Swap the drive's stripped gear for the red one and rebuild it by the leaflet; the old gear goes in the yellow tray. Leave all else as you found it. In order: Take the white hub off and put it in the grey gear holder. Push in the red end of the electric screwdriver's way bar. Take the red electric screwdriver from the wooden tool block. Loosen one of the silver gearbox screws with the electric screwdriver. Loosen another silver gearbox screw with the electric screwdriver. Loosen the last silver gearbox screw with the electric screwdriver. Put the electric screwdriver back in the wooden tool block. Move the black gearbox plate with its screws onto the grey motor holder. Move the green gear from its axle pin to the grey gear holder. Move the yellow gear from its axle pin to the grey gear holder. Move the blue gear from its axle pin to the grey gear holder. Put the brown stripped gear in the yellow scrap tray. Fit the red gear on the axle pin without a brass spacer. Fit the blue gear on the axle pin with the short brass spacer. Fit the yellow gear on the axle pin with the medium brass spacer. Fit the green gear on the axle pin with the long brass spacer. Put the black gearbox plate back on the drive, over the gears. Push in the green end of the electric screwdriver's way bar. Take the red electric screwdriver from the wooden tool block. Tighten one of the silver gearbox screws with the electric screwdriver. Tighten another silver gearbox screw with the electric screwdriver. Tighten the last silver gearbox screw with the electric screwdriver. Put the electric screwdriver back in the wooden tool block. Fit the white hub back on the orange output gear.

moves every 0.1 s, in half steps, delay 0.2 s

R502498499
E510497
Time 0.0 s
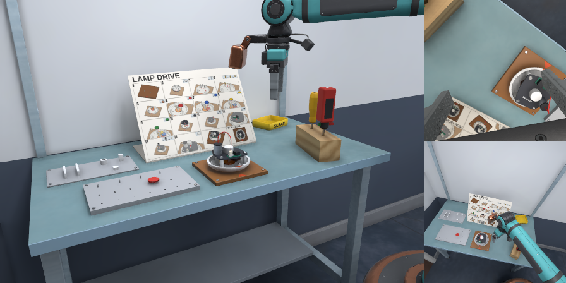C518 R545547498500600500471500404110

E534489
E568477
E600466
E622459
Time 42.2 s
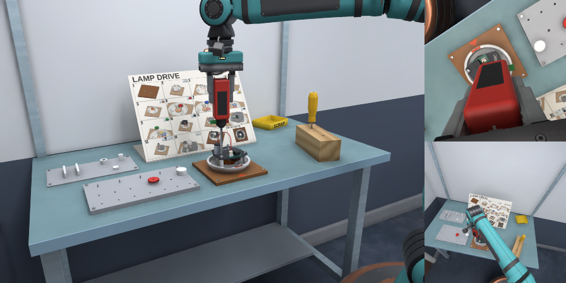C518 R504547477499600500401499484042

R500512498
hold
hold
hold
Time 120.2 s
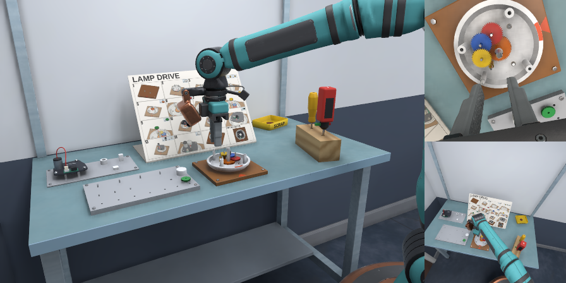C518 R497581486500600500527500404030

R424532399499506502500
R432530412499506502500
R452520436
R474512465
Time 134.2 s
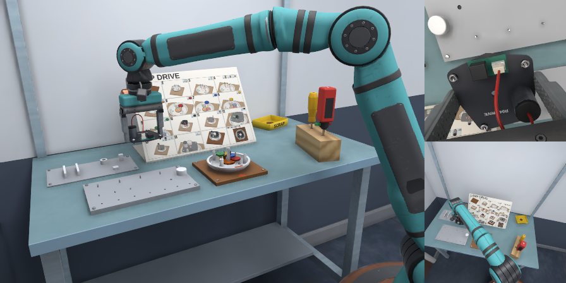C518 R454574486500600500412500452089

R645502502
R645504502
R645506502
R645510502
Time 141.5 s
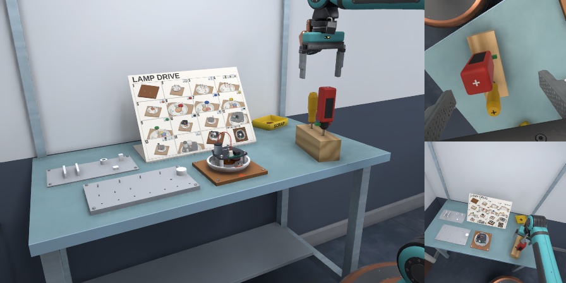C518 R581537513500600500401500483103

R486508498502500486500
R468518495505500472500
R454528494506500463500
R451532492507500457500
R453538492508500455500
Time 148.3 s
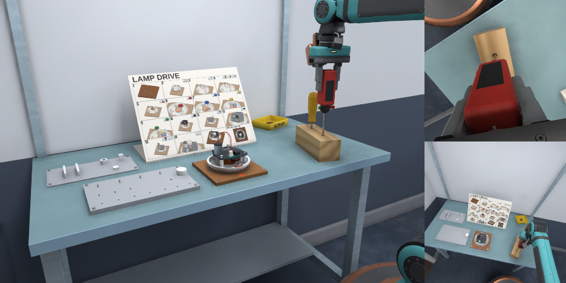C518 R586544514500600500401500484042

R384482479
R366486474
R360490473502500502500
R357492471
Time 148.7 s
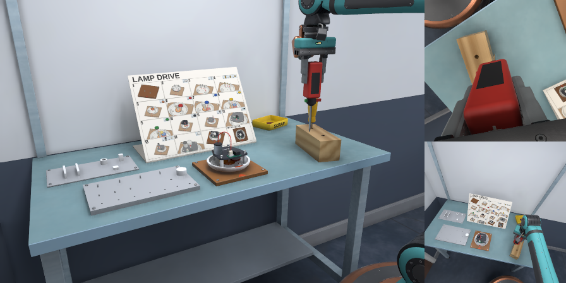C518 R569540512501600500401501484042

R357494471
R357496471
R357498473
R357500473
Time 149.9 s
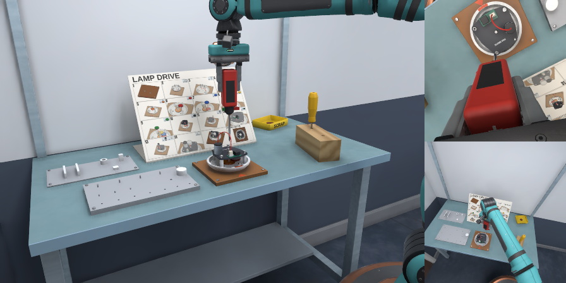C518 R510544501500600501401500484042

R502496498
hold
R502498498
R502504498
R502514498
R502520498
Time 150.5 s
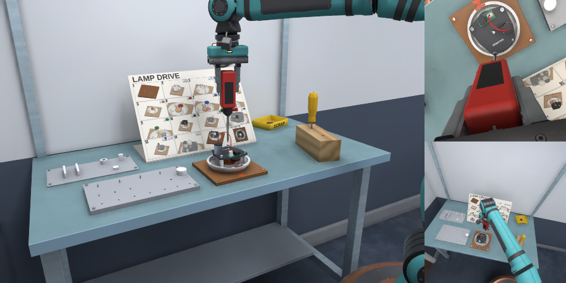C518 R509545501499600502401500484042

R502520498
R500514498
hold
R500514500
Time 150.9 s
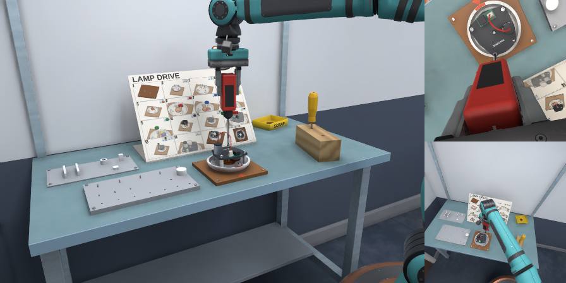C518 R510546500499600502401500484042

hold
hold
hold
R500514500
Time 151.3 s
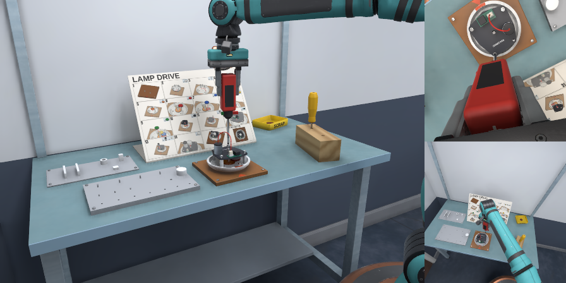C518 R510547501499600502401500484042

hold
R500514500
R500514500500500500500
hold
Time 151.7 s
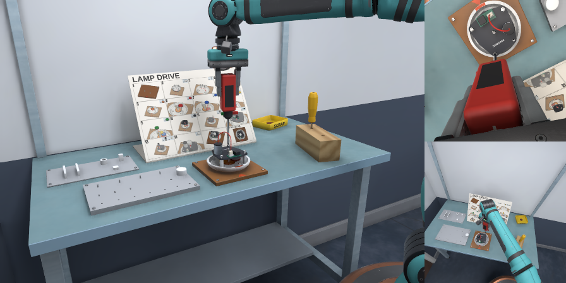C518 R510547501500600502401500484042

hold
R502514498
hold
hold
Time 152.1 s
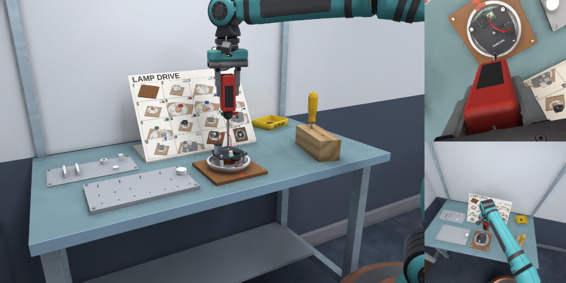C518 R509547501500600502401500484042

hold
hold
hold
hold
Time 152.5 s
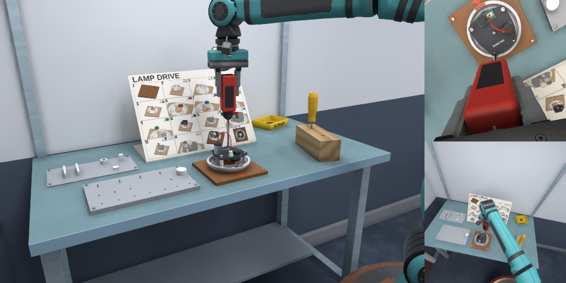C518 R510547500500600502401500484042

R500512500
hold
hold
R502512500
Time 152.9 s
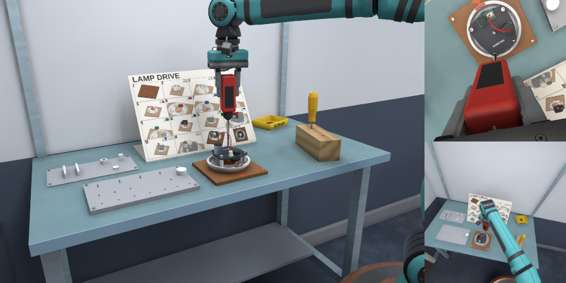C518 R509547501500600502401500484042

hold
hold
hold
R502510498
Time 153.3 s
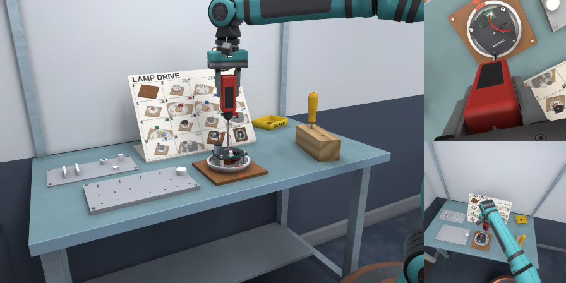C518 R509548501499600502401500484041

hold
hold
hold
hold
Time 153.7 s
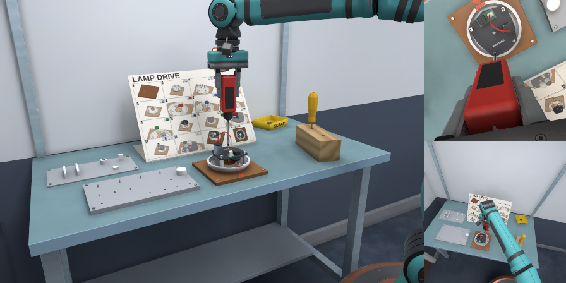C518 R510548501499600502402500483042

hold
R502512500
hold
hold
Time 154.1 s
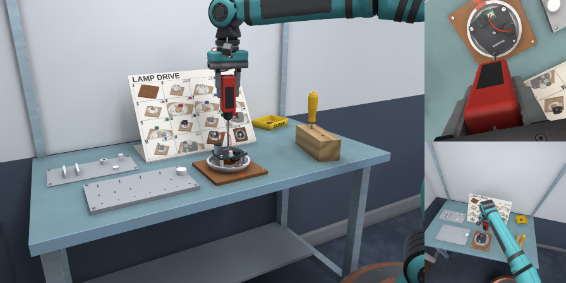C518 R510548500499600502402500482042

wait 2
R500506500500502500500
R500502500500500500500
R500498500500494500500
R500494500500488500500
R502488498500486500500
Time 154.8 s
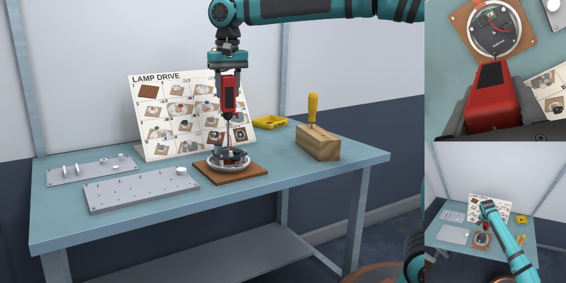C518 R509548501500600502402500482042

R502480498500486500500
R508472494501494502500
R514468487500500502500
R531468463500506500500
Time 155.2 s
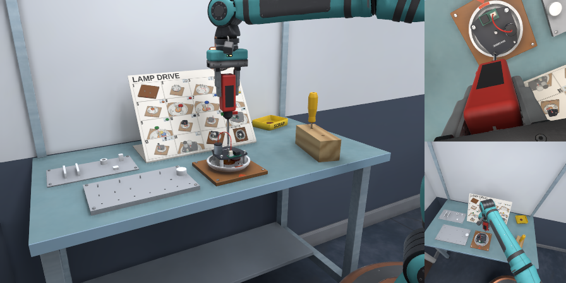C518 R509546501500600502403500474042

R549470440500510500500
R558480426500512500500
R558490429500512500500
R542506448500510500500
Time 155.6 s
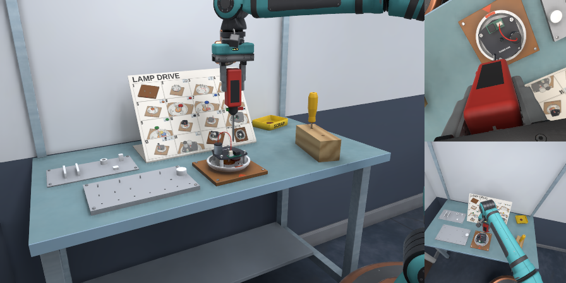C518 R516542493499600502402500479042

R524516470
R511514486
hold
hold
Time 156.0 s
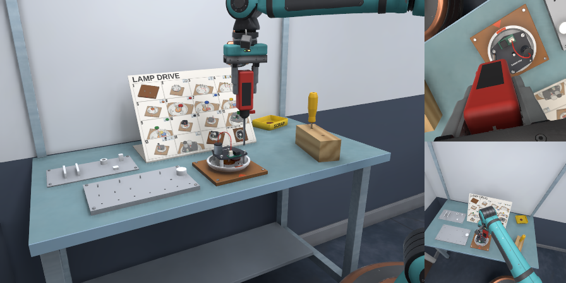C518 R521544486499600502401500483042

hold
R502506498
R502514498
R502522498
R502520500
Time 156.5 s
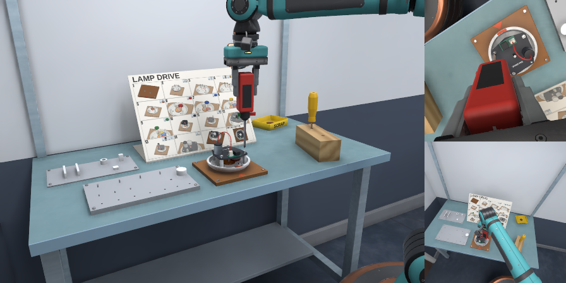C518 R521545486500600502401500483042

R502514498
hold
R500516500
hold
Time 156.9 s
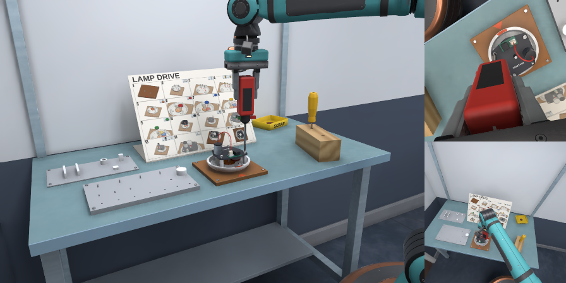C518 R521547486499600502401499483042

hold
hold
hold
hold
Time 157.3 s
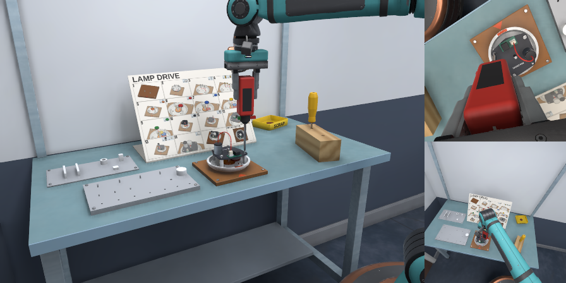C518 R521547486499600502401500483042

hold
hold
hold
hold
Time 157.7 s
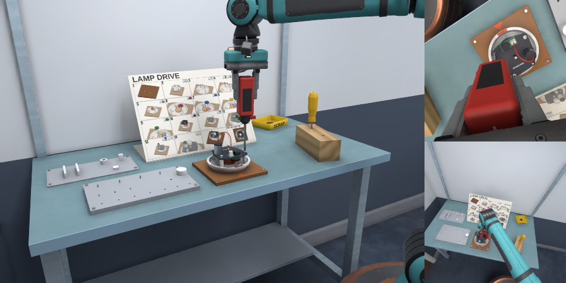C518 R521547486499600502401500483042

hold
R502514498
hold
hold
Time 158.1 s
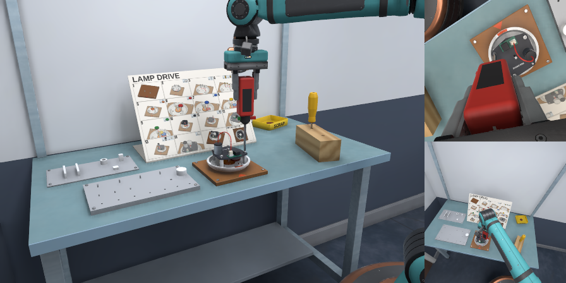C518 R521547486499600502401500483042

hold
hold
R502514500
hold
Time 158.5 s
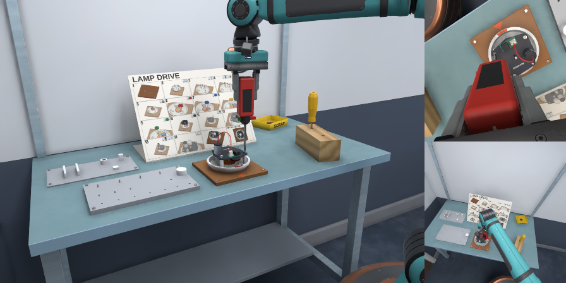C518 R521547486499600502401500483042

hold
hold
hold
hold
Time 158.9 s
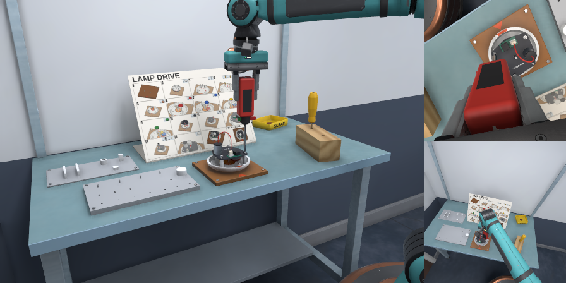C518 R521547486499600502401500483042

hold
hold
hold
hold
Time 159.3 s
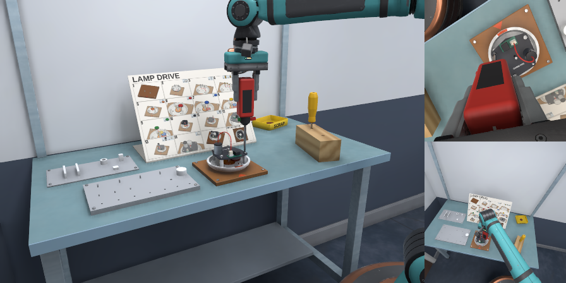C518 R521548486499600502401500483042

hold
R500512500
hold
hold
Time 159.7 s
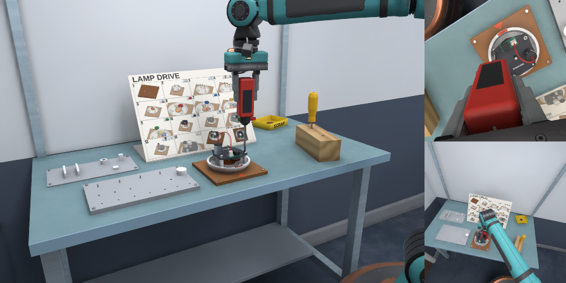C518 R521548486499600502402500482042

hold
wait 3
R502512498
hold
hold
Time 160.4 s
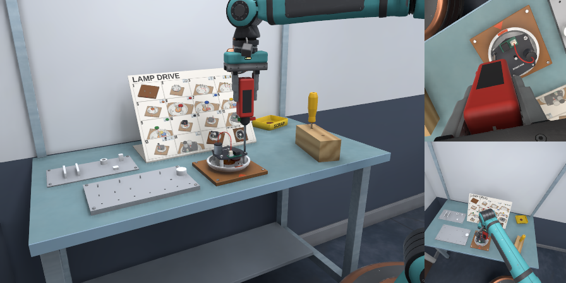C518 R521548486500600502402500482042

R502506500
R502500500500500500500
R502498500500492500500
R502494500500484500500
R502482498500484500500
R503470497
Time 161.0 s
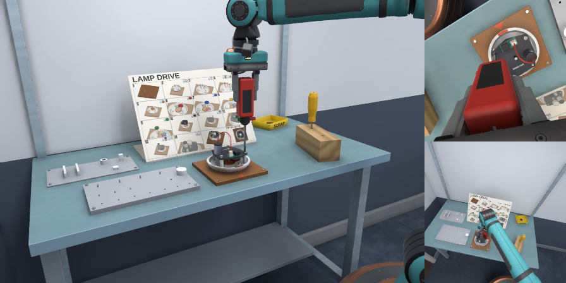C518 R521548486500600502402500478042

R503458480
R500454461499502502500
R491454433500506500500
R480458418500508500500
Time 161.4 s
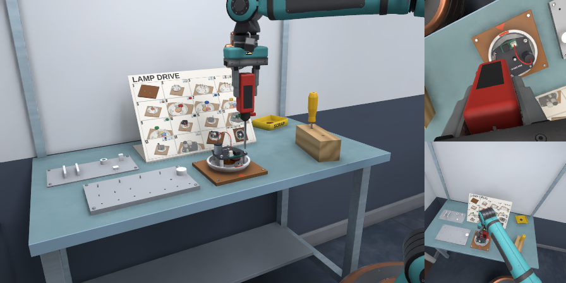C518 R521543484499600502403500474042

R458468431500510500500
R440480461
R426500500498508502500
R425520527498508500500
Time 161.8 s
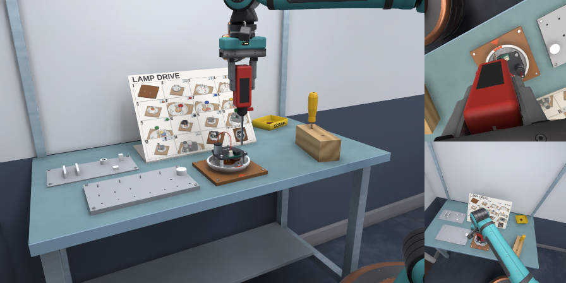C518 R515537473500600503402500479042

R443534531500508500500
R465538524
R486526512
hold
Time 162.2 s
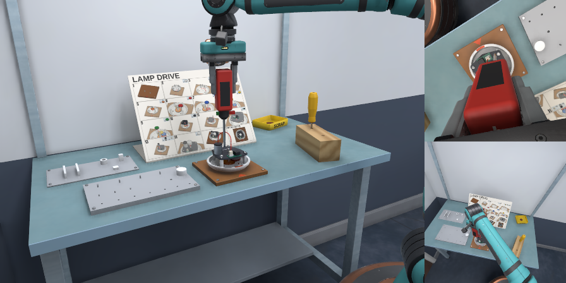C518 R504542477500600502401501483042

R502500500
hold
hold
hold
R502504500
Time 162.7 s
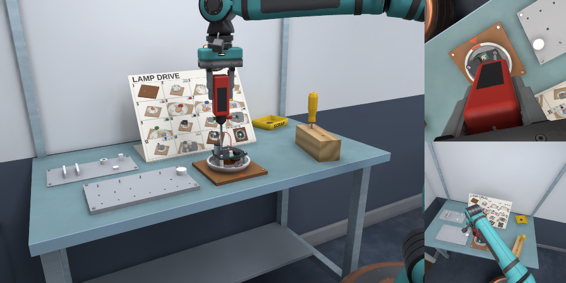C518 R504544477500600502401500483042

R502514500
R502520500
R502522498
R502514498
hold
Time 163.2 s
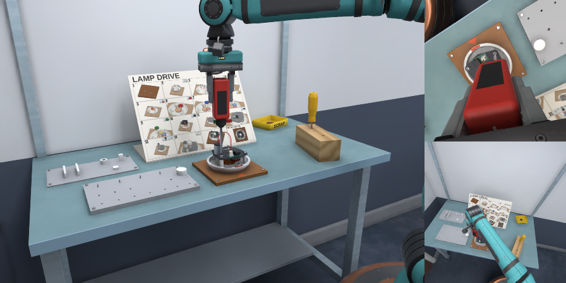C518 R504547477499600502401500483042

hold
hold
R502514500
hold
